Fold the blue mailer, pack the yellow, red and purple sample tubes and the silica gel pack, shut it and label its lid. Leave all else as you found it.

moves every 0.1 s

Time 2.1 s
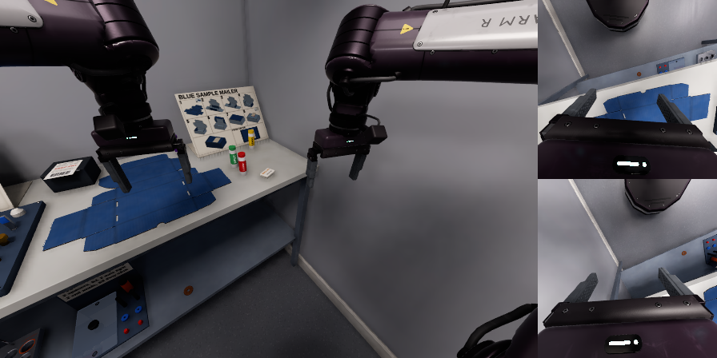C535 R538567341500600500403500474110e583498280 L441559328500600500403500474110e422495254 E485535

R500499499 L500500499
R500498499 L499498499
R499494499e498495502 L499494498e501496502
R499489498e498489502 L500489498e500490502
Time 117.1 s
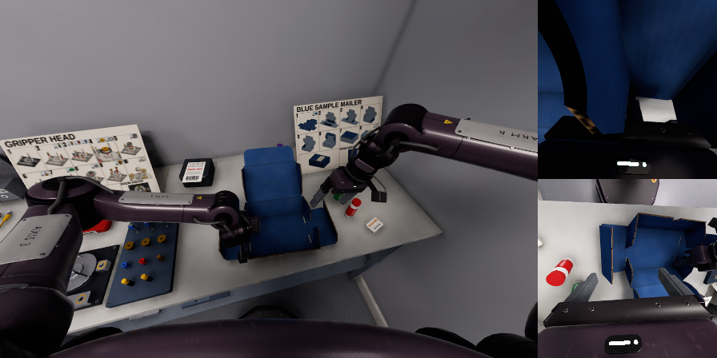C549 R546623329468594495408467477109e616540277 L478655333501581558400502499003e404573297 E500549

R503510498497507501500
R500501499500502500500
hold
hold
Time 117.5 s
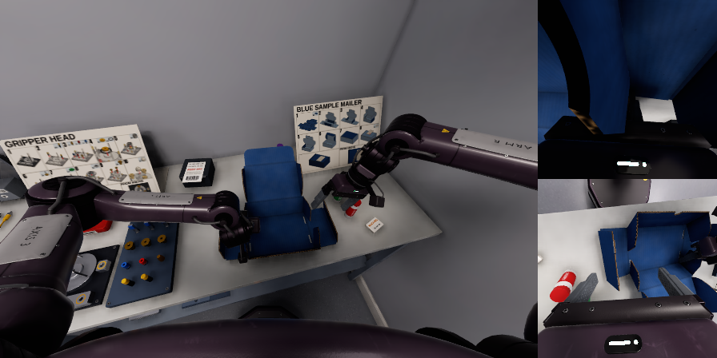C549 R547626329466594495407466485109e617542276 L478655333501581558400502499003e405573298 E500549

hold
hold
R498499500
hold
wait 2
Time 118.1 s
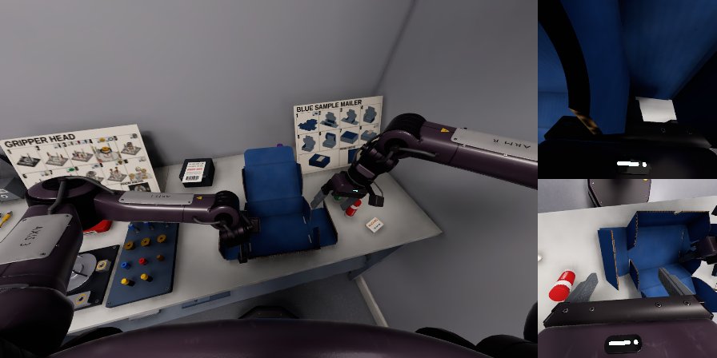C549 R547626329466594495407466484109e616542276 L478655333501581558400502499003e405573297 E500549

L499505498499502502521
hold
hold
hold
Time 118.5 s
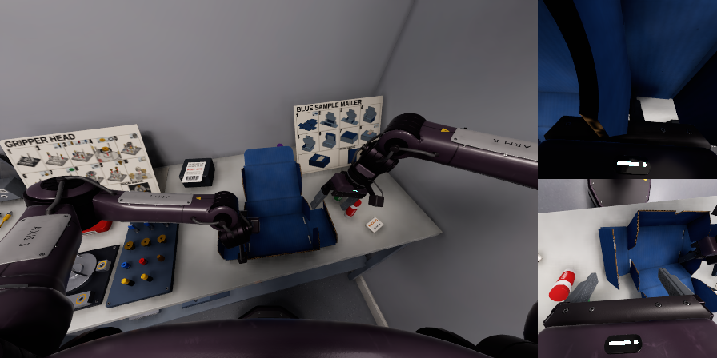C549 R547626329466594495407466484109e616542276 L478655333502581559400502500013e404573297 E500549

hold
R499499499
Le500508496
Le495520488
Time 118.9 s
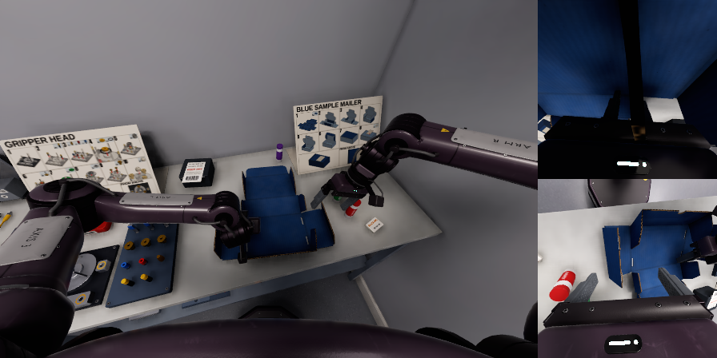C549 R547626329466594495407466484109e616542276 L478655333501581558400500501024e404574297 E500549

Le492528482
Le492531479
Le494529478
Le496528477
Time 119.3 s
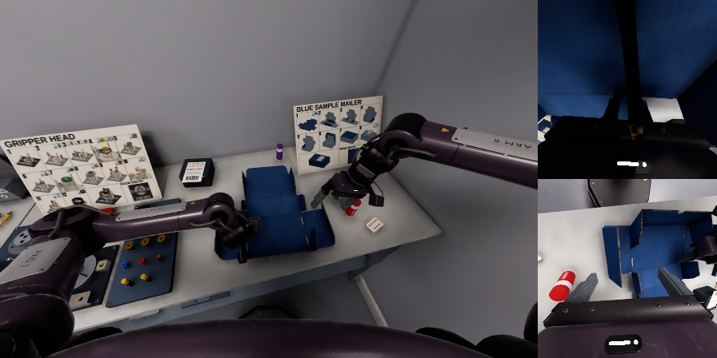C549 R547626329466594495407466484109e616542276 L478655333501581559400500501024e401587289 E500549

Le497526477
Le499524478
Le500523478
Le500522477
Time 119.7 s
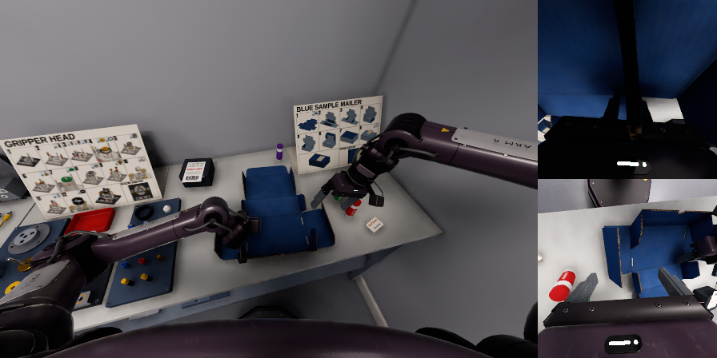C549 R547626329466594495407466484109e616542276 L478655333501581559400500501024e399597279 E500549

Le501519478
Le501516478
Le502515479
Le502514480
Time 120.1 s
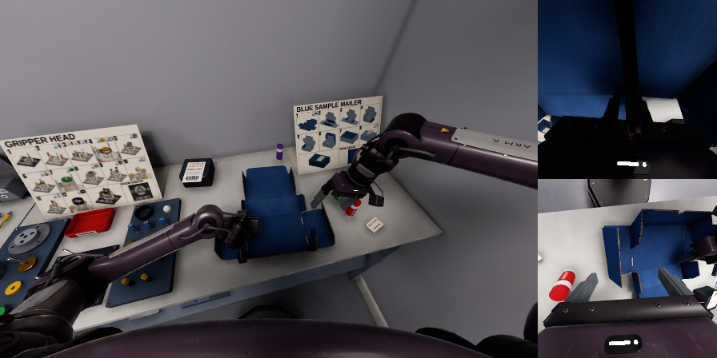C549 R547626329466594495407466484109e616542276 L478655333501581559400500501024e399605269 E500549

Le502512481
Le502510482
Le503510483
Le503509485
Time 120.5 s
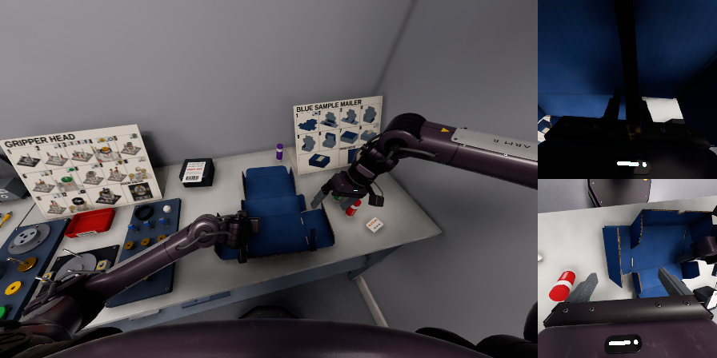C549 R547626329466594495407466484109e616542276 L478655333500581558400500501024e399609261 E500549

Le504508486
Le504508486
Le505508487
R498498498501498500460 L499502498499499500516e508509487
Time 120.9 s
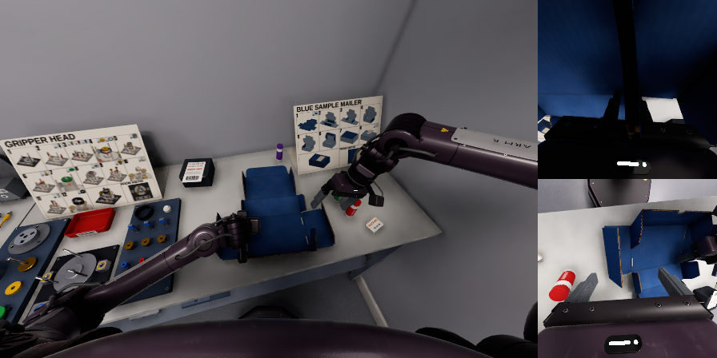C549 R547626329466594495407466484109e616542276 L478655333500581558400500501024e400612256 E500549

R491493493505486500460 L499491498497496499500
R484489486511474500460 L500478499495493498500
R481489481513470500500 L500471499494491498500
R481493480513469501466 L499470499493490499500
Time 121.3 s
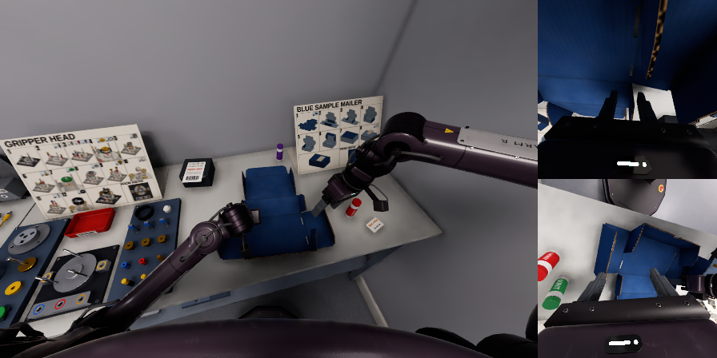C549 R540622323468595497421471445073e617540276 L478645333496586552401502489040e412621248 E500549

R480497480512469501500 L500468499493493499500
R480501480512469501500e499496502 L501467498494497500500
R480505478513469502500e498496501 L500467497494500501500
R480509476513469502500 L500468497494502501500
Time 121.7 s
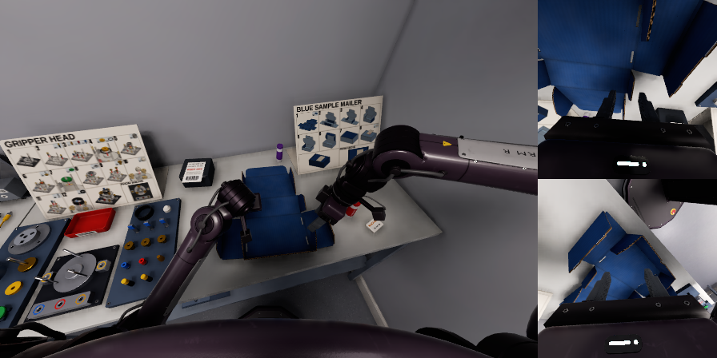C549 R531623314467594500457485411060e616539276 L478631332494590542401500486040e430626248 E500549

R480513474512469502500 L500480498
R480516473512469502500
R480520473513470503500 L499499500500500500500
R482522474512473503500 L499500499
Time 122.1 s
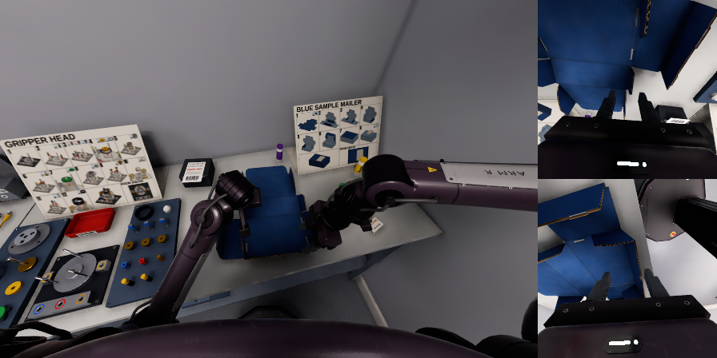C549 R523632303463593501503502400060e615542278 L478628332495591540401500487040e436627250 E500549

R489514483507483502500
R496505493503493501500
hold
hold
R499499499
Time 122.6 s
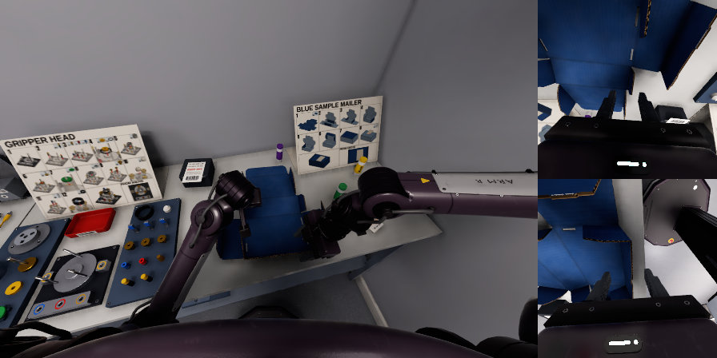C549 R521634300462592501514507401060e615544279 L478628332494591541401500487040e435627250 E500549

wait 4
L499499500
hold
hold
hold
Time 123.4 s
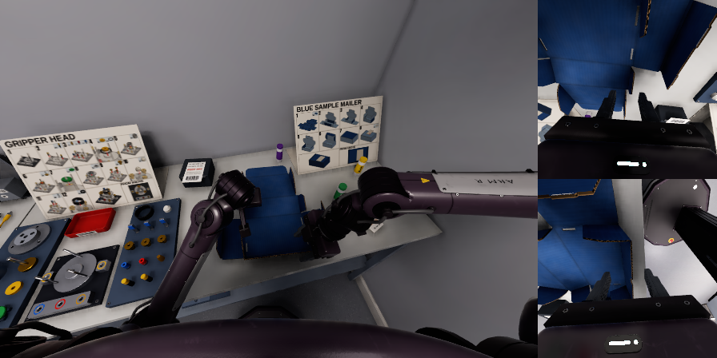C549 R521634300462592501514507401060e615544279 L478628332494591541401500487040e436627250 E500549

L496499505506505500500
L492498511511510499500
L490498513513512499500
L491498513513512499500
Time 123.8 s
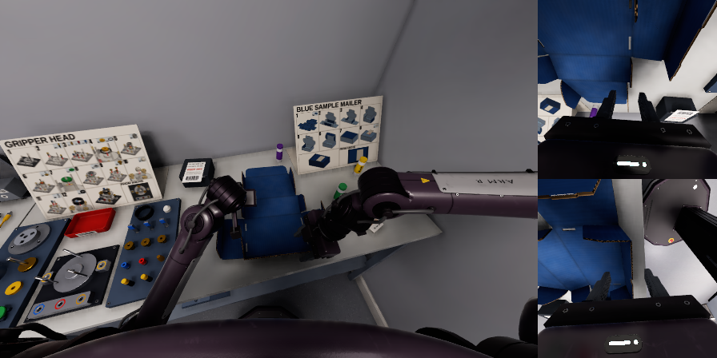C549 R521634300462592501514507401060e615544279 L476627337501585553400502499040e430627245 E500549

L491497512513512499500
L491497512513511499500
L492497512513511500500
L492498511512510500500
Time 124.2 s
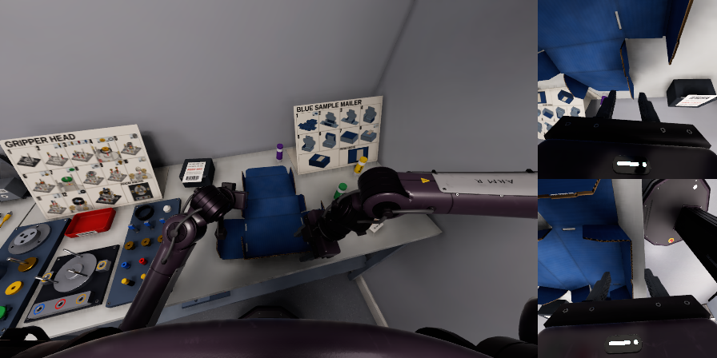C549 R521634300462592501514507401060e615544279 L472626343512573567401501517040e424626237 E500549

L495498507508507499500
L498499502
L499500499501500500500
hold
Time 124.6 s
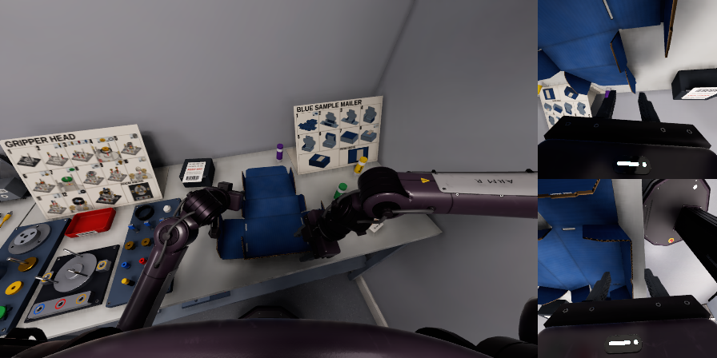C549 R521634300462592501514507401060e615544279 L471626345517568571403500523040e423626234 E500549

hold
L500499499
hold
Le494498508
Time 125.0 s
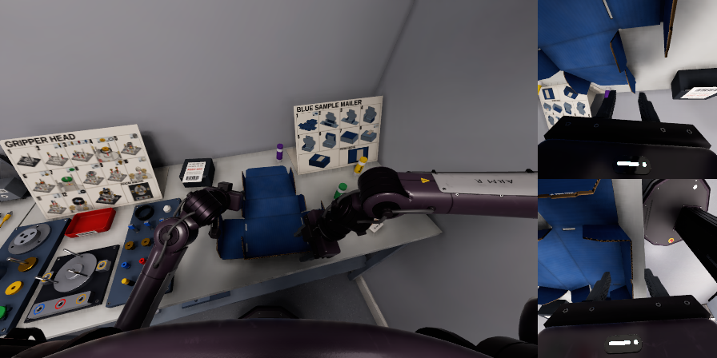C549 R521634300462592501514507401060e615544279 L471626345517568571403500523040e422626234 E500549

Le485496514
Le482494516
Le481492518
Le480490519
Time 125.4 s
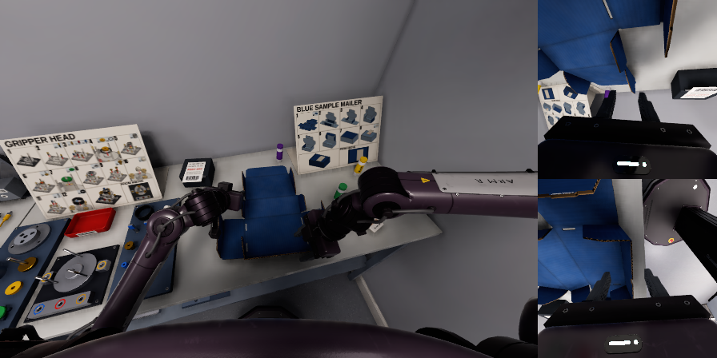C549 R521634300462592501514507401060e615544279 L471626345516568571403500523040e414622241 E500549

Le479488520
Le478485522
Le477482523
Le476479524
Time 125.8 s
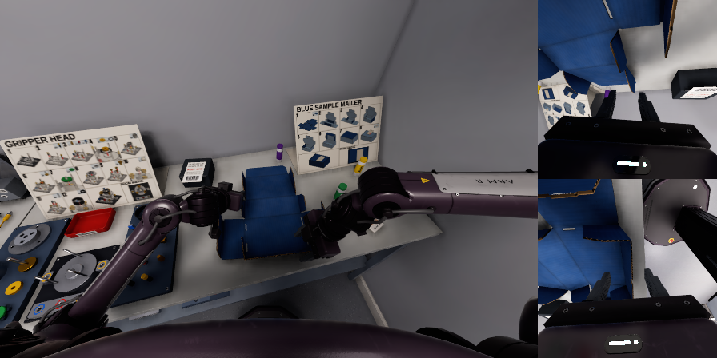C549 R521634300462592501514507401060e615544279 L471626345516568571403500523040e403615250 E500549

Le476476524
Le478474523
L501499499e479472523
Le481471523
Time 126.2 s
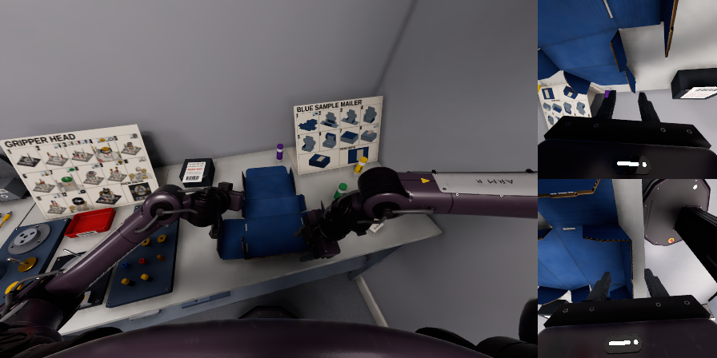C549 R521634300462592501514507401060e615544279 L471626345516568571403500523040e392604260 E500549

Le483470521
Le486470519
Le488470518
Le490471517
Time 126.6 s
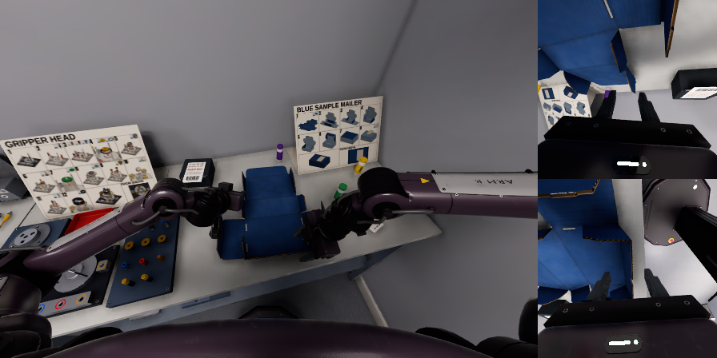C549 R521635300462592501514507401060e615544279 L471626345516568571403500523040e386590268 E500549

Le492473516
L500500498e494473515
Le496472515
Le498474513
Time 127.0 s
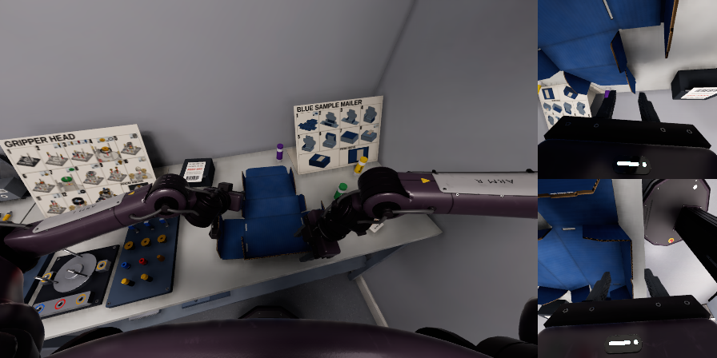C549 R521634300462592501514507401060e615544279 L471626345516568571403500523040e383577275 E500549

L500499499e499473513
Le500472513
Le501479510
hold
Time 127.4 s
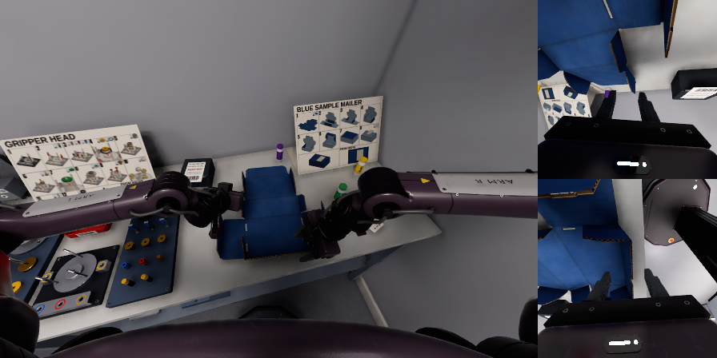C549 R521634300462592501514507401060e615544279 L471626345517568571403500523040e383567280 E500549

hold
R492508497500501500500e491500511 L501501500493499501500
R485518496500502500500 L501503502486497501500
R488526498 L500503504484496501500
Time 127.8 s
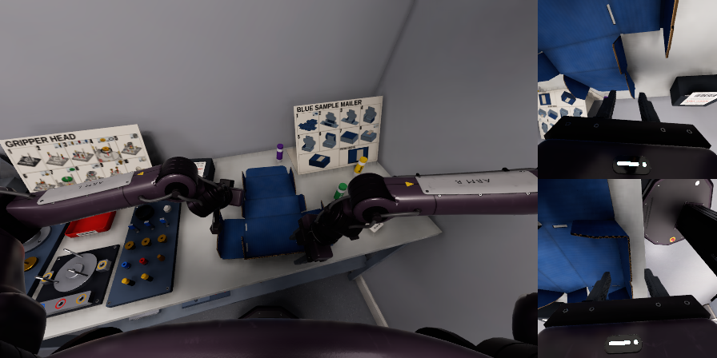C549 R517640299462592502512507401060e612545284 L471627346514577562402502520040e387566285 E500549

R493531500 L499503503484496502500
R495532500 L500502501484495502500e519493521
R495529500501500500460 L501502500484495502500e521487521
R496517503 L501502501484496502500e519482519
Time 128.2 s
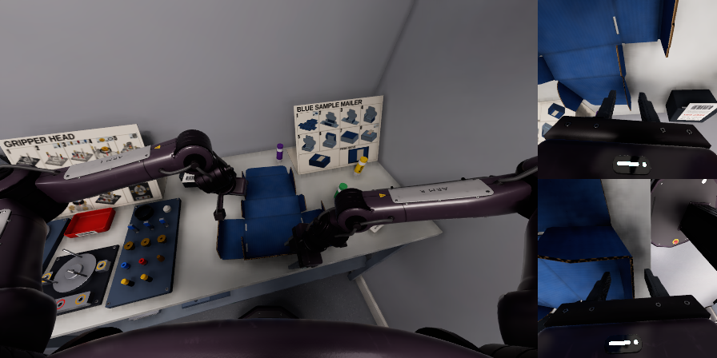C549 R515653299462593502512507401060e607552289 L471628346508590542401503513040e395562293 E500549

R498505506500500500500 L500503502484496501500e519483516
R499499508 L500503502484496501500e520485515
R499499507 L500502501485496501500e520485514
R500499505 L501500500491498501500
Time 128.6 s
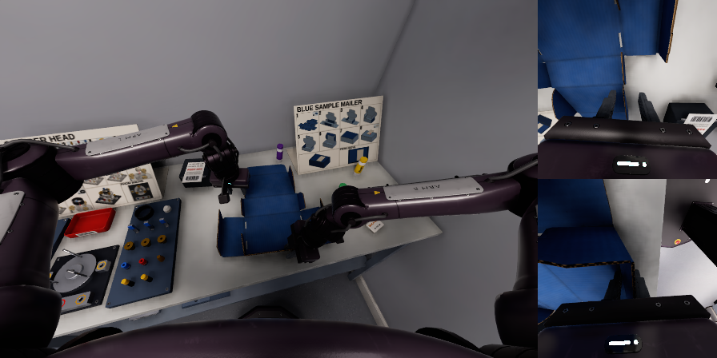C549 R514653303462593502512507401020e605553290 L472630347505598521400504506040e403555299 E500549

L500499499
L499499498500500500500
R499499498500500500490
R499499498500500500490
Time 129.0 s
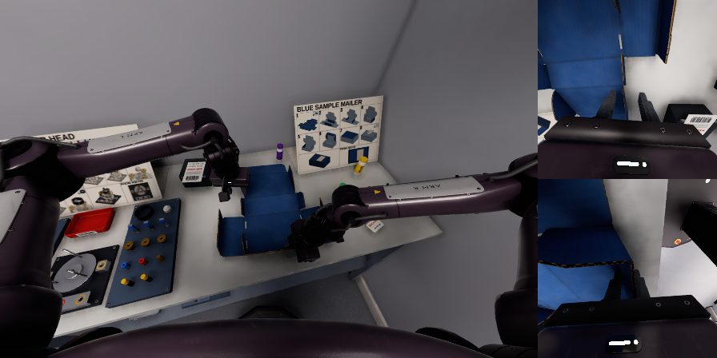C549 R514653303462593502512507401020e606553290 L471630347505598520400504506040e404554300 E500549

R500500499500500500490
R500500499
R500500499500500500495
R500499499500500500495
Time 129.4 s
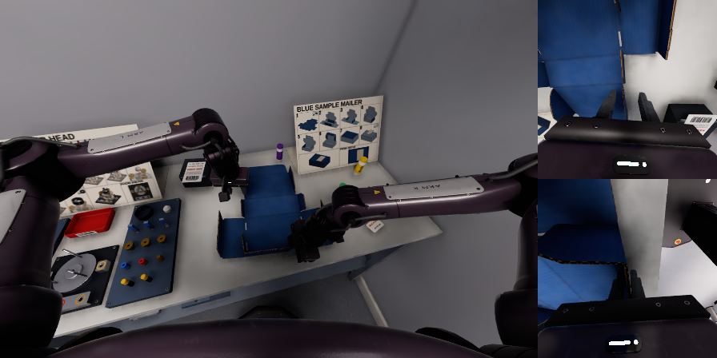C549 R514653303462592502512507401007e605553290 L471630347505598520400504506040e404554300 E500549

R500499499500500500495
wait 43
R499500499
R495500499500502500500
R491499498500504500500
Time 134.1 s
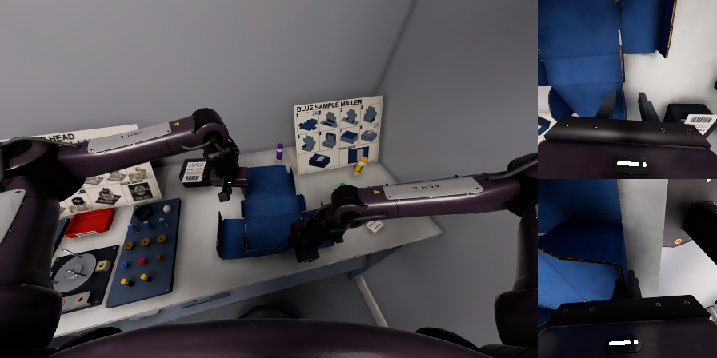C549 R513653303462592503511507401003e605553291 L471630347505598520400504506040e404554300 E500549

R489499498500505500500
R489500498500505500500
R489500499500505500500e490500509
R490500499500505500500
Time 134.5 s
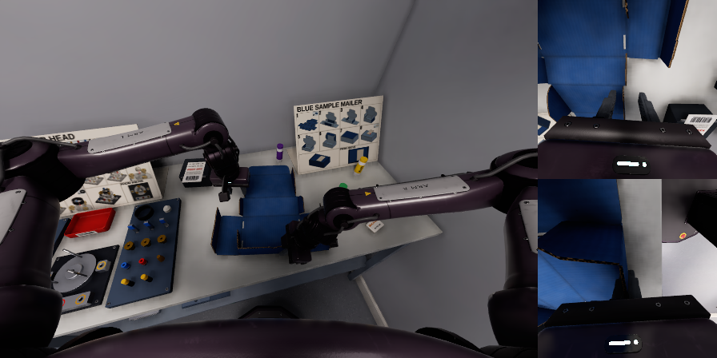C549 R509653303462592506503507400003e601554294 L471630347505598520400504506040e404554300 E500549

R490500499500504500500
R490500498500504500500 L500500499
R494501499
R498502499
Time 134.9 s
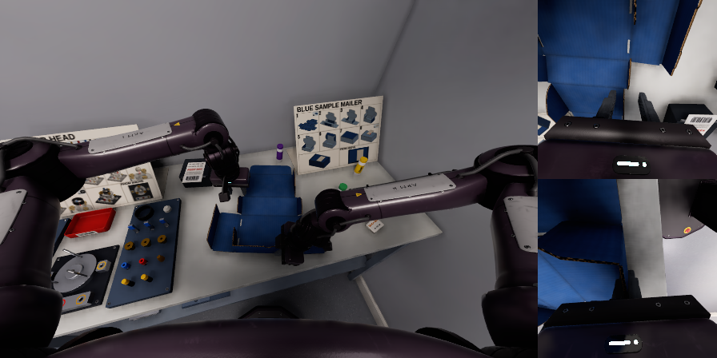C549 R505654303463593508497507400003e598555296 L471630347505598520400504506040e404554300 E500549

R500504499
R500505499
hold
hold
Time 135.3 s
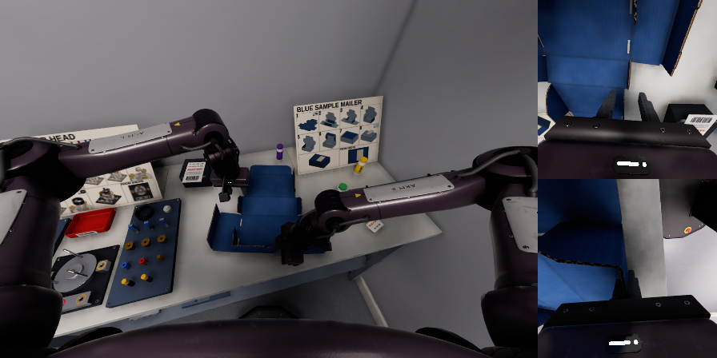C549 R505654303463592508497508400003e598556296 L471630347505598520400504506040e404554300 E500549

L500499499
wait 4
L501499499
hold
L500499499
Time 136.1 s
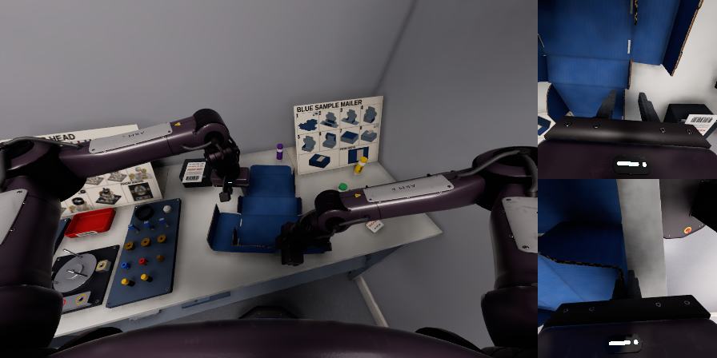C549 R505654303463592508497508400003e598556296 L472630347505598520400504506040e404554300 E500549

hold
hold
L501511500501499500500e504501502
L501522501501498500500e506502503
L501525503e505504503
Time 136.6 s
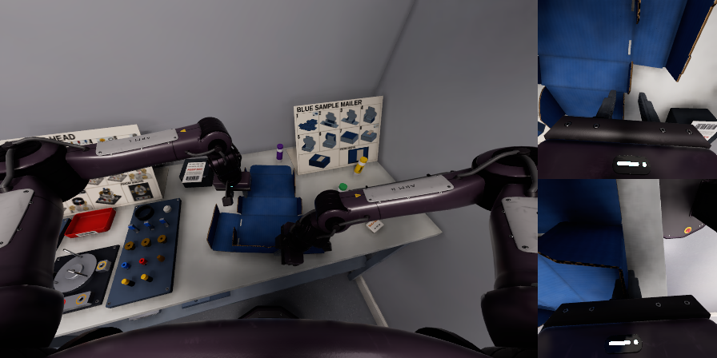C549 R505654303463592508497508400003e598556296 L472636348504598521400504504040e405555301 E500549

L501524505
L501524504
L501523504
L501514502
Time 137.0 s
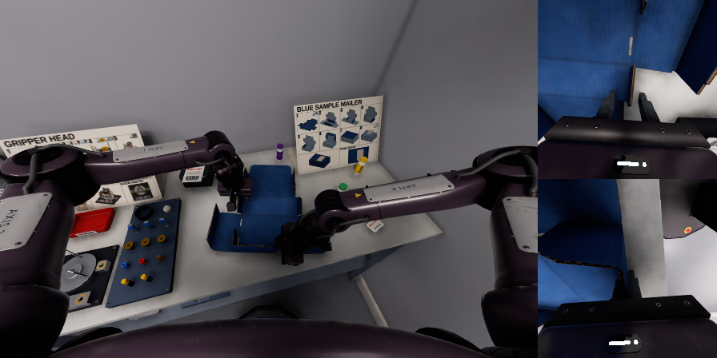C549 R505654303463592508497508400003e598556296 L473646350504598521400504504040e407559301 E500549

hold
hold
L499499499500500500496
hold
L500500499
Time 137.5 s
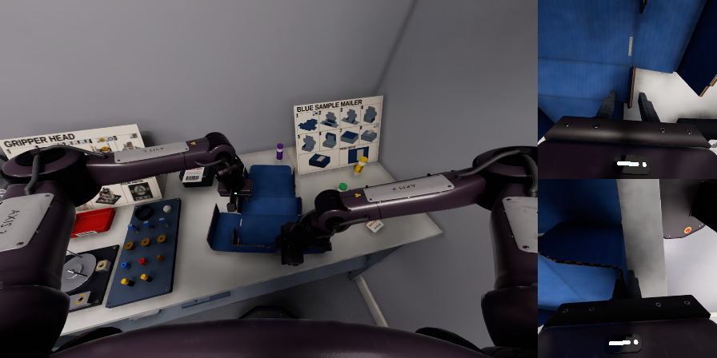C549 R505654303463592508497508400003e598556296 L473647350504598521400504504038e407559302 E500549

hold
L500499499500500500496
L500499499
L500499499501500500496
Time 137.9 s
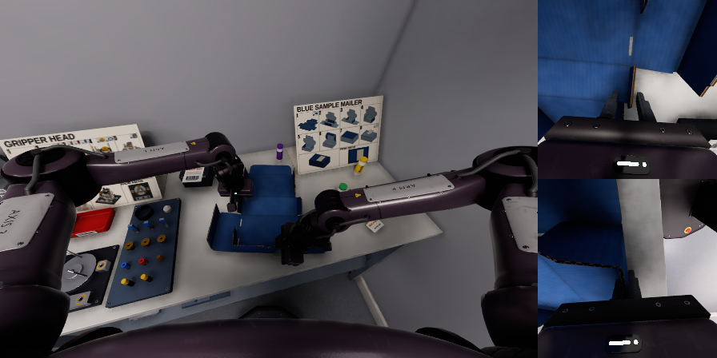C549 R505654303463592508497508400003e598556296 L473647350504598521400504504028e408559302 E500549

hold
L500500499500500500497
hold
L500499499500500500496
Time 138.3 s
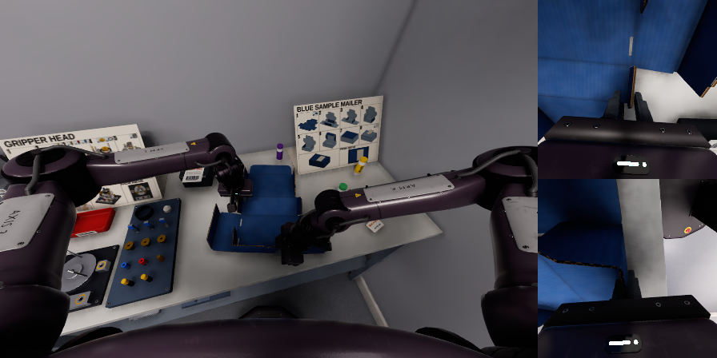C549 R505654303463592508497508400003e598556296 L473647350504598521400503504021e408560302 E500549

hold
L500499499500500500496
hold
L500500499500500500496
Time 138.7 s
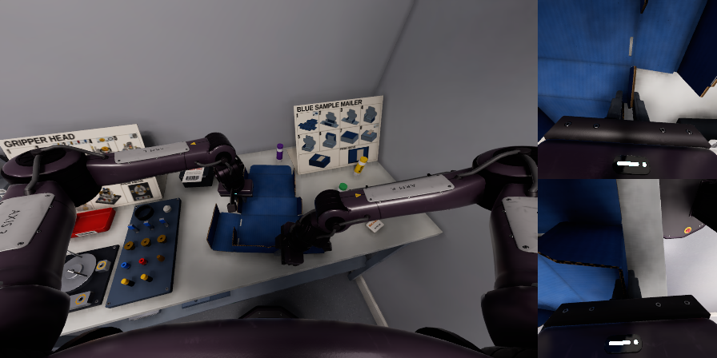C549 R505654303463592508497508400003e598556296 L473647350504598521400503504013e408559302 E500549

hold
L500499499500500500497
hold
L500499499500500500497
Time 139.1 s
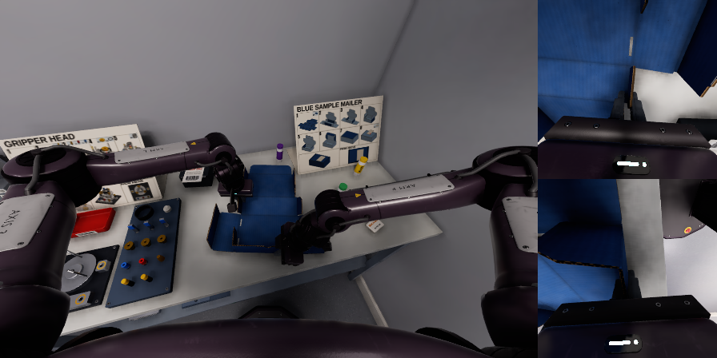C549 R505654303463592508497508400003e598556296 L473647350504598521400503504004e408559302 E500549

hold
L500500499500500500497
hold
hold
L500499498501500499505
